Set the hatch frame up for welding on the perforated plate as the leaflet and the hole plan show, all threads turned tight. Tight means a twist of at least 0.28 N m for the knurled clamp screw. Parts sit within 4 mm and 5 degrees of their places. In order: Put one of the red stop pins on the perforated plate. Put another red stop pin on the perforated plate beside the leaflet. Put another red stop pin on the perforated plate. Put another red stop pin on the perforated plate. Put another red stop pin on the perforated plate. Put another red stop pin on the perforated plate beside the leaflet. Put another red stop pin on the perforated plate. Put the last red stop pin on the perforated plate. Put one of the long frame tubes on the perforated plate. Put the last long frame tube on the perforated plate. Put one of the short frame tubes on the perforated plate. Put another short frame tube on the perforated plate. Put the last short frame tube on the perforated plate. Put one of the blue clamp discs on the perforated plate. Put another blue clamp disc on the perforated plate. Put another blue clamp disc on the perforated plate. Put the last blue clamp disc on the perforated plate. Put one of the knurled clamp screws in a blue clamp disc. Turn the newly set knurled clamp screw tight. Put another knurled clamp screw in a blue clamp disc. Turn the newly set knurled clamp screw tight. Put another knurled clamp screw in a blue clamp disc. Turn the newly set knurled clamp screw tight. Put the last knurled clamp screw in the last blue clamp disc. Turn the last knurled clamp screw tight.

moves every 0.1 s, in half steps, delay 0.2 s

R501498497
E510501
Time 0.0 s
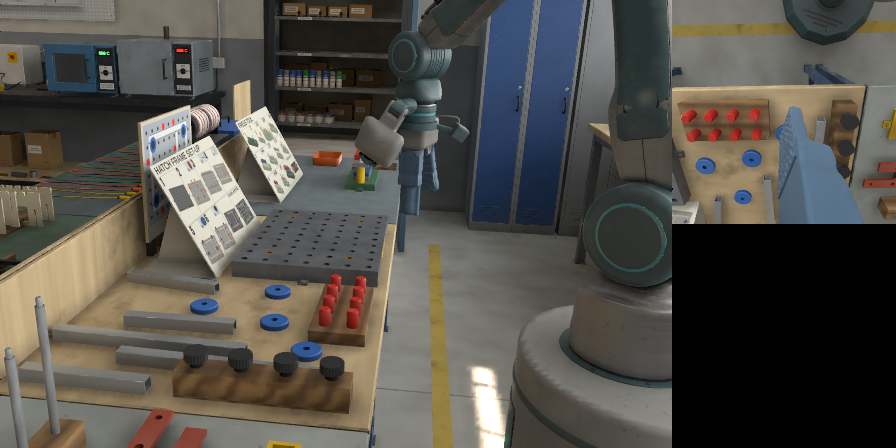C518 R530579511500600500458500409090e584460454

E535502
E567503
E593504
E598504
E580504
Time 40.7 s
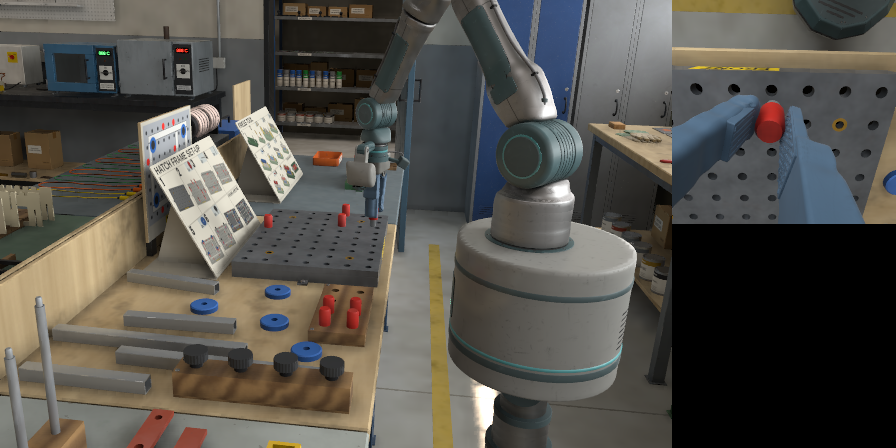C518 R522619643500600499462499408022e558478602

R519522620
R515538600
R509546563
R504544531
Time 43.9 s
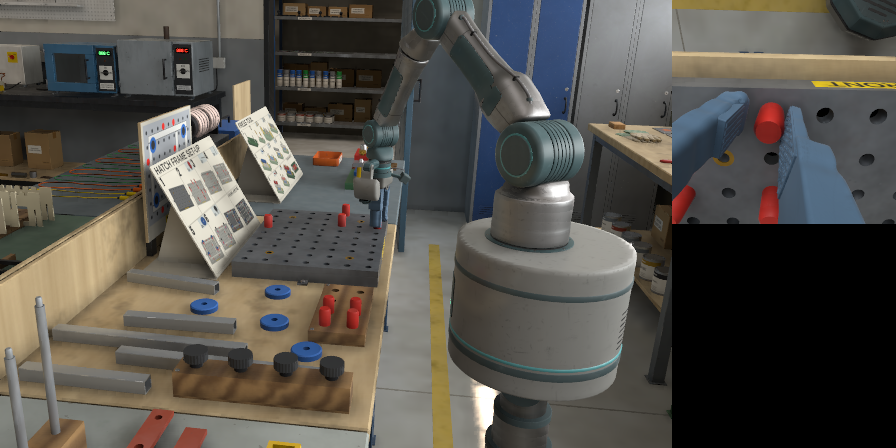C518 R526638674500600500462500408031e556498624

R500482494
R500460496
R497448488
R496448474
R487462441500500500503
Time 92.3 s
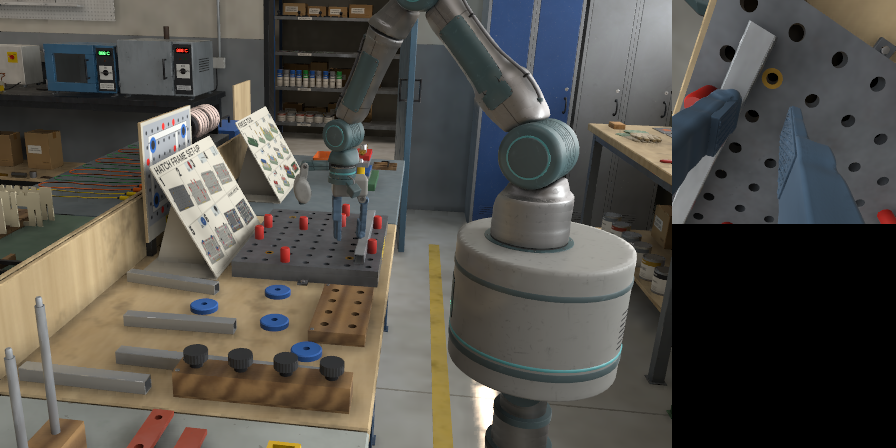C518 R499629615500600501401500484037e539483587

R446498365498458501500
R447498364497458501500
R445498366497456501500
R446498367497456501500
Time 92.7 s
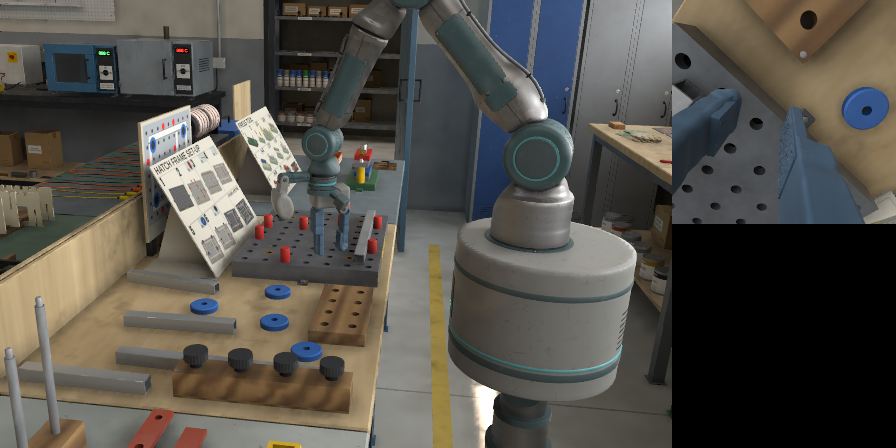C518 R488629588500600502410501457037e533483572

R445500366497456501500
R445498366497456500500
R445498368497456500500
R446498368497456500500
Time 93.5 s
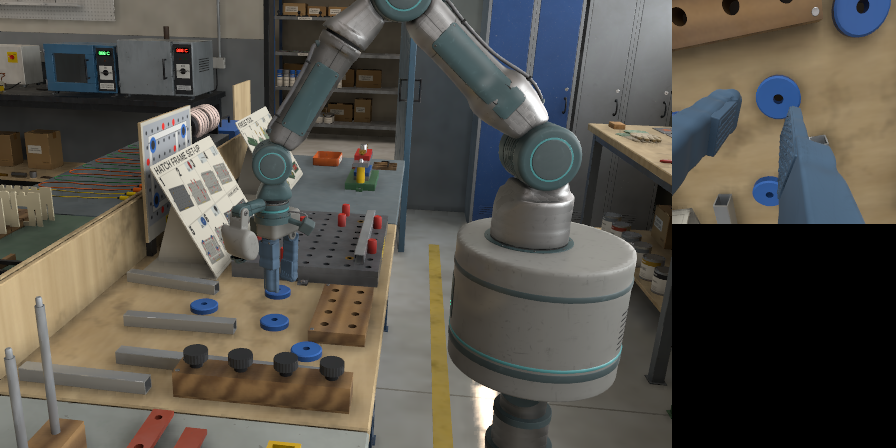C518 R467629539500600501447501415037e524489545

R446500371498466501500
R449506376498470501500
R454514387498474501500
R465522412498482500500
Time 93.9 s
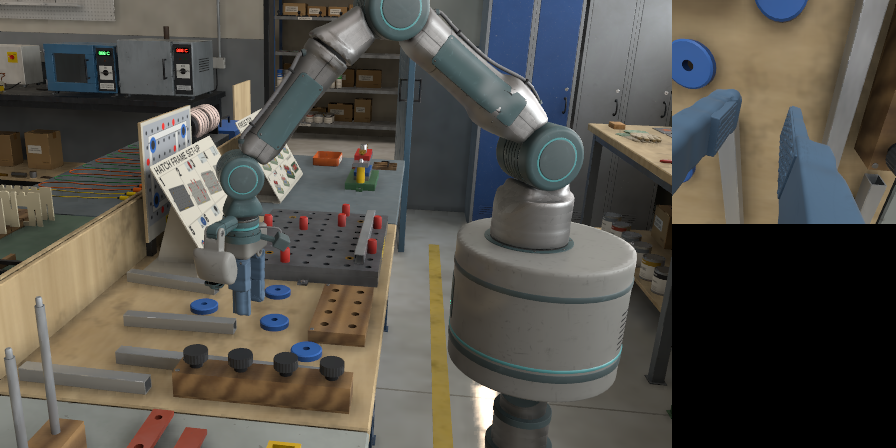C518 R455630509500600501473501404037e519500528

R479530449496490501500
R492526481
R500514498
hold
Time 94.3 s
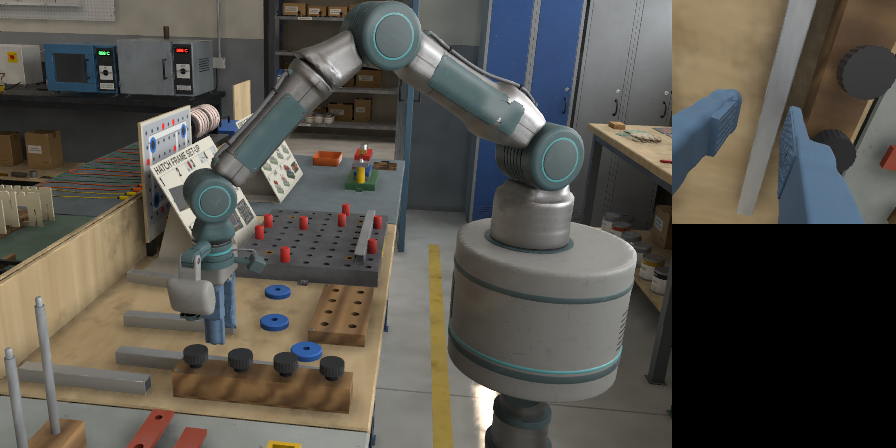C518 R449635493500600501483501401037e515509521

R502496502500500502500
hold
hold
hold
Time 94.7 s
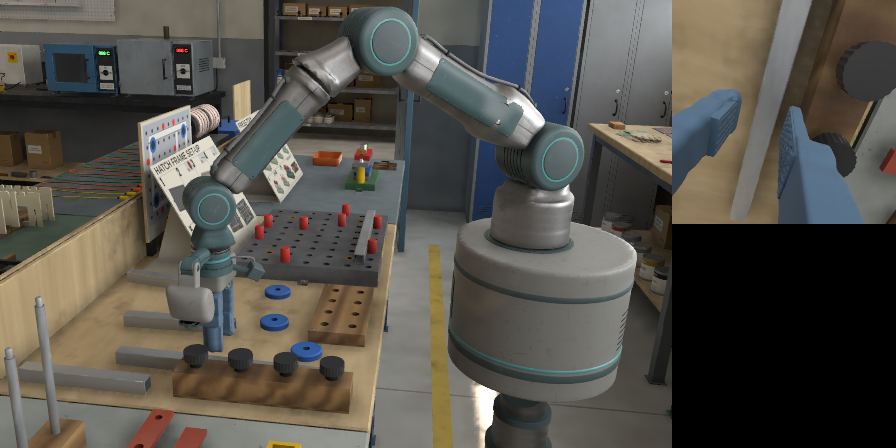C518 R448636493500600500484500401037e515509521

hold
hold
R505496505
hold
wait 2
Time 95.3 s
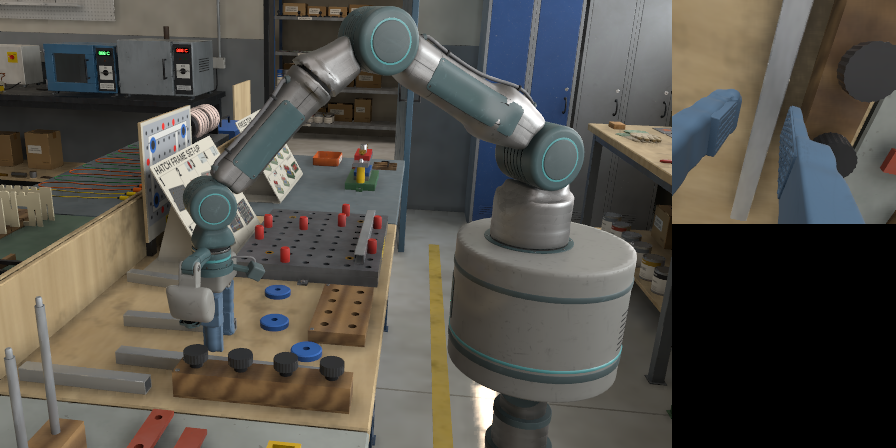C518 R449636494500600500484500401037e515509521

R500514500
R500530500
R502548500
R502550502
R503542504
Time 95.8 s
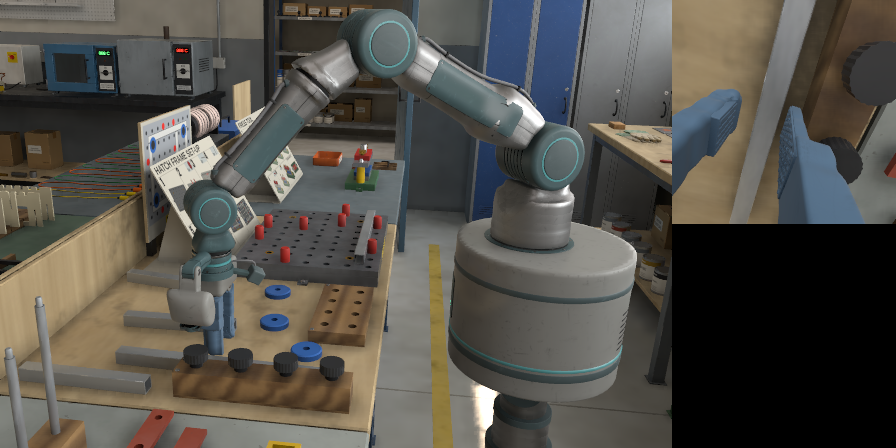C518 R448640494500600500484500401037e513512520

R503528506500500500476
R503512504
hold
R502498502
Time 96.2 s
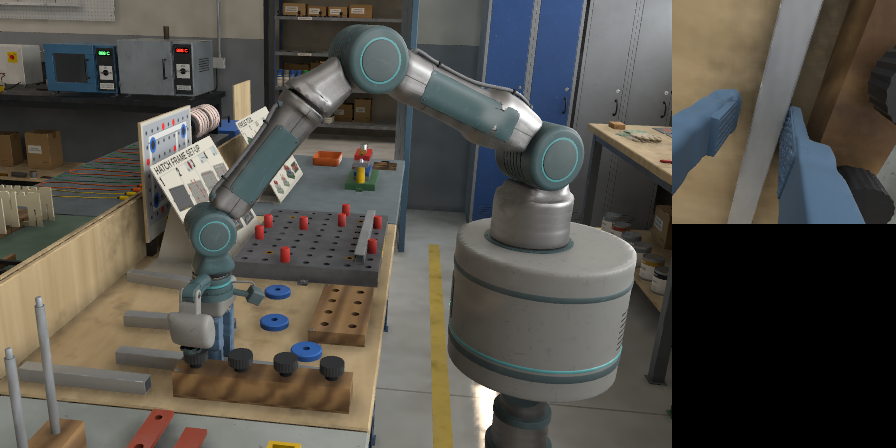C518 R448648494500600500484500401037e511516520

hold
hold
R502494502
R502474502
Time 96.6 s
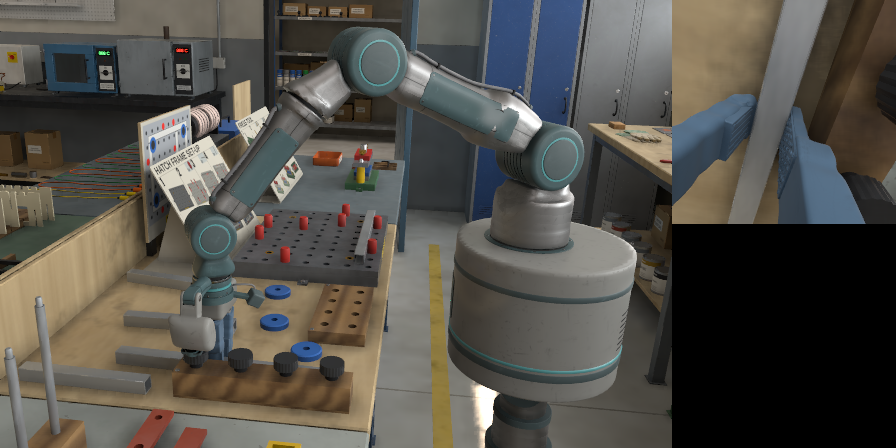C518 R448649494500600500484500401024e511517520

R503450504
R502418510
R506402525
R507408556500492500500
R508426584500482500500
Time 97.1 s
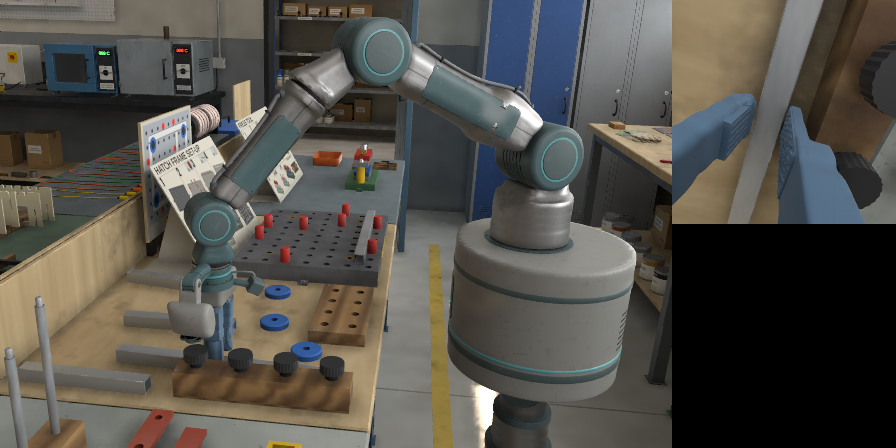C518 R448638496499600500483500401025e515507522

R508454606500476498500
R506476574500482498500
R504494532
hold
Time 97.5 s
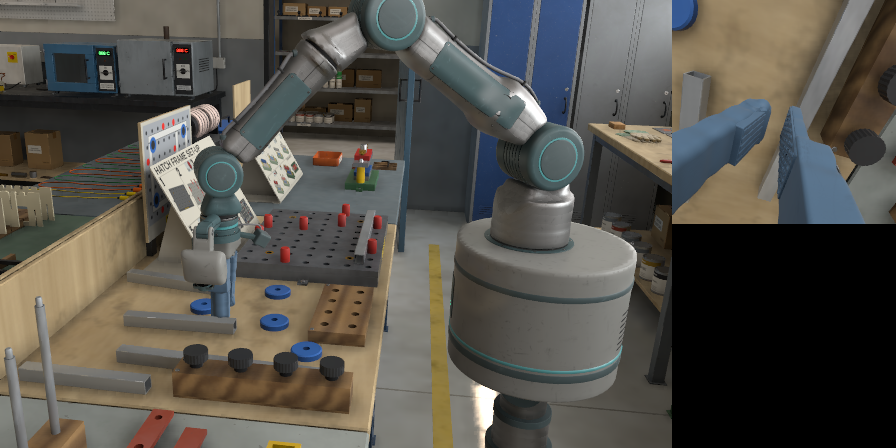C518 R450625512499600500495500400013e519498533

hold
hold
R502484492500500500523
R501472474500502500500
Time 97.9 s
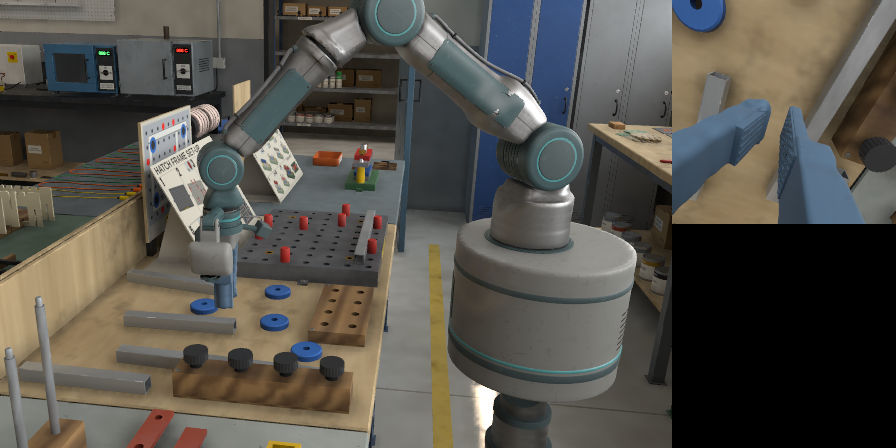C518 R450625513500600500497500400013e519498533

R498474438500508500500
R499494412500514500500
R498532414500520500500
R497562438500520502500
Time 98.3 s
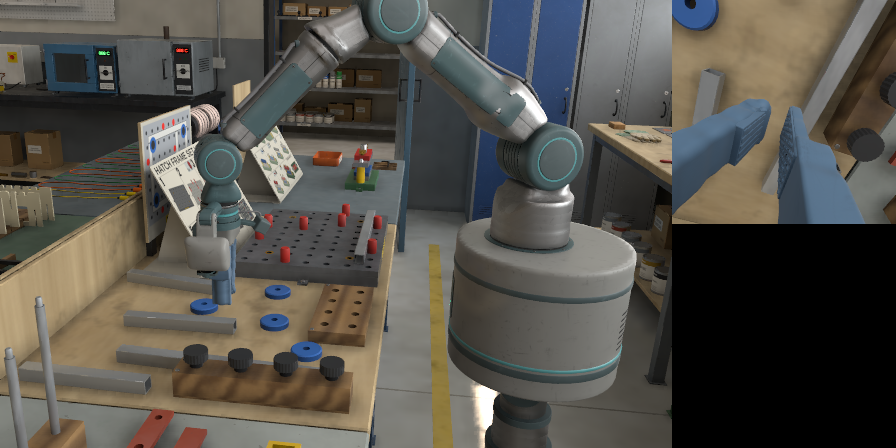C518 R449622505500600500494500400014e520499527

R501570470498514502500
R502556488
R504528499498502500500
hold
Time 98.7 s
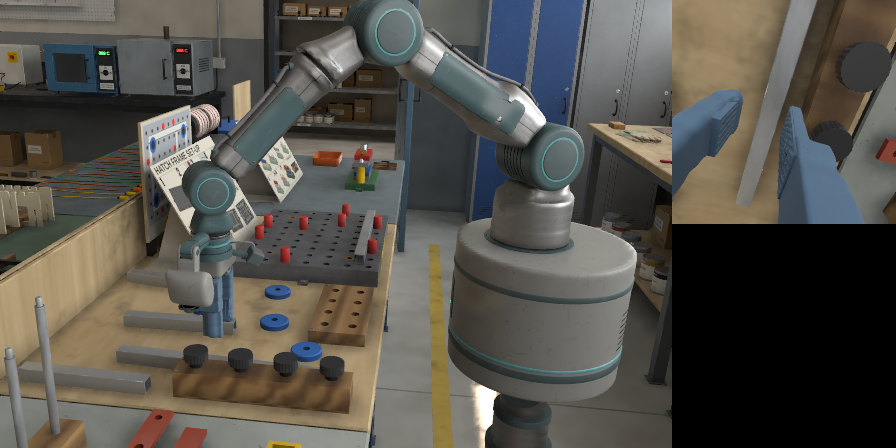C518 R448633494500600500482500402036e516507521

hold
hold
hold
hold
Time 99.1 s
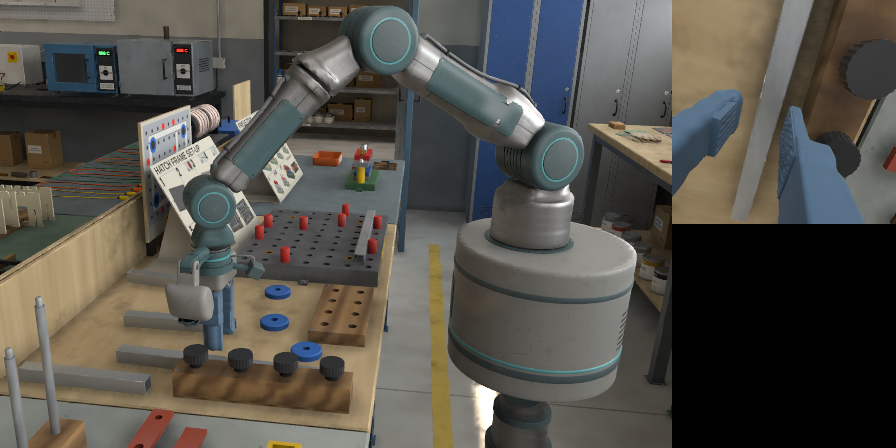C518 R448636494500600500482500402036e515508521

R502498500
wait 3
R502512500
R502530500
R502548502
R502552502500500502500
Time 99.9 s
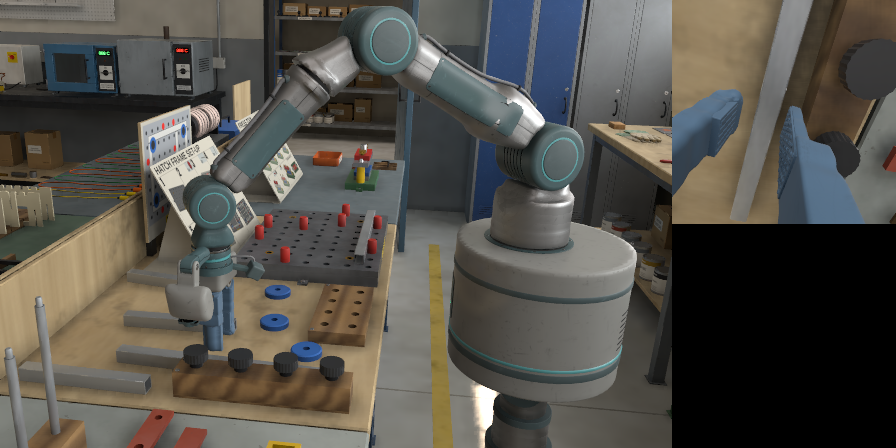C518 R448638494500600500482500402036e514511521

R503542504
R503528506500500502477
R503512506
hold
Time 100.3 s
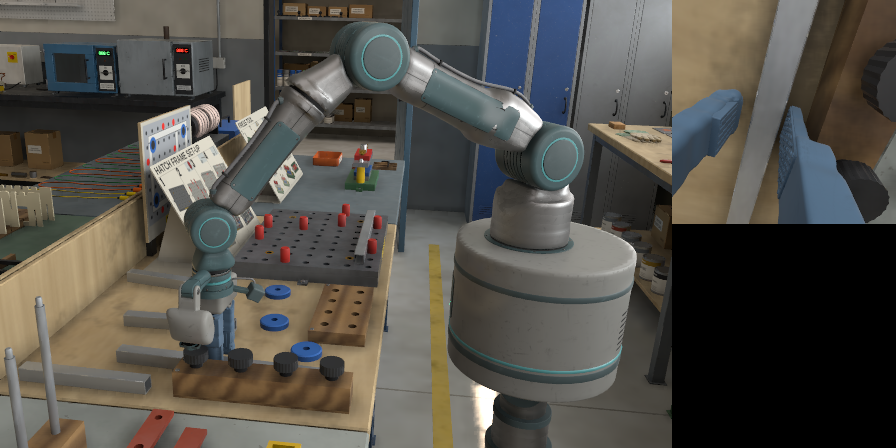C518 R448647494500600500482500402036e512515520

hold
hold
hold
R502492502
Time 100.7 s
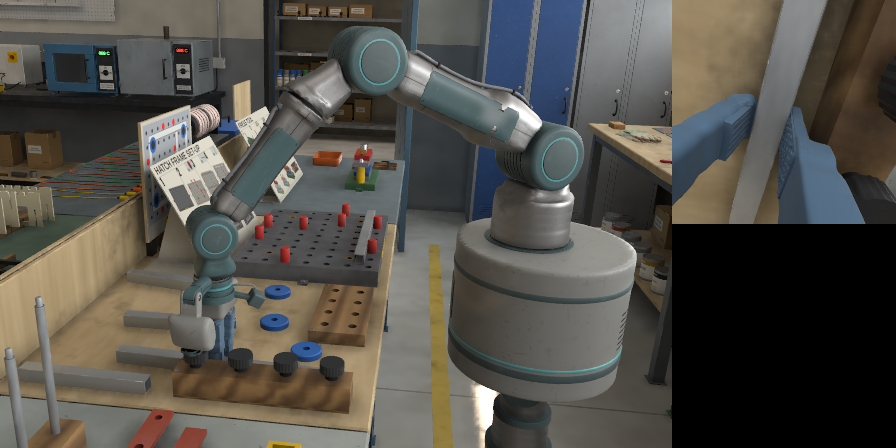C518 R448649495499600500482500402024e511516520

R502474502
R502450502
R502418512
R505400526
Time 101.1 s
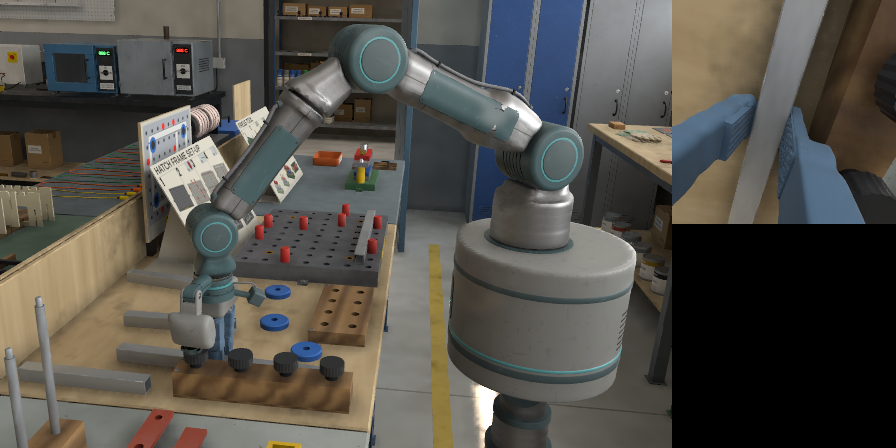C518 R448645495499600500482500402024e512514520

R504402556500492500500
R507420584500482498500
R508448612500474498500
R509468628500470500500
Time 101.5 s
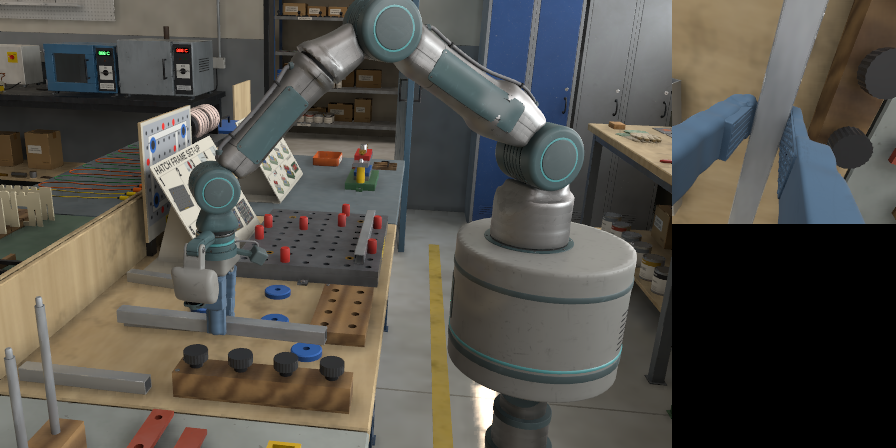C518 R449630502499600500486500401024e517504525

R512486638502466500500
R514492642502464500500
R512494643502462500500
R511494642502460500500
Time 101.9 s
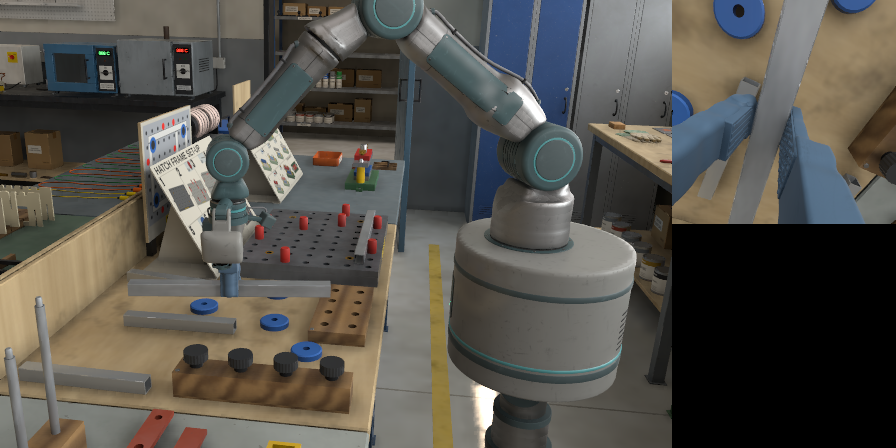C518 R451625531499600499512499401024e520494542

R512494641502458500500
R512494640502456501500
R511494642502454501500
R512494644503454499500
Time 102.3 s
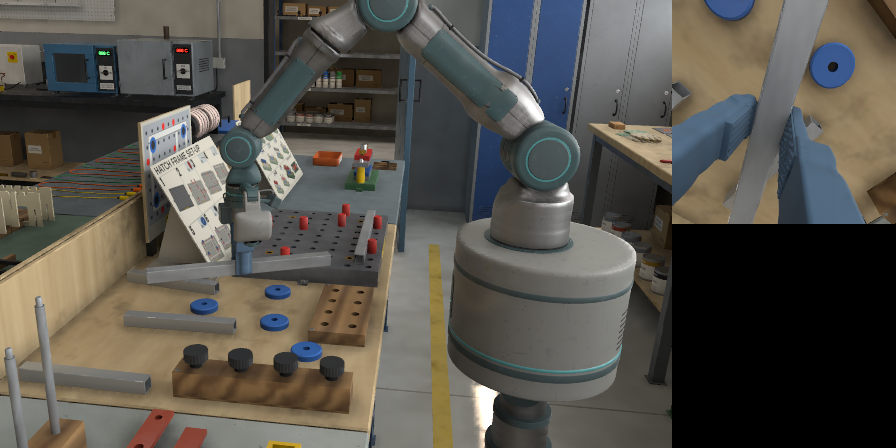C518 R453625559499600499541499409024e520492557

R512496642503454499500
R510494642504454501500
R511494642503454503500
R511494643501456501500
